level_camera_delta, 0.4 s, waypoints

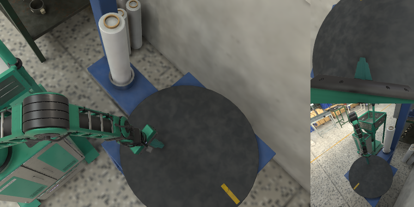R 54 1253 315, 54 84 6, -61 44 -66, 0. Camera 1896, 2 92 39, 100 -2 0

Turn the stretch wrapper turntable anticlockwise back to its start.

R531507400498501501501
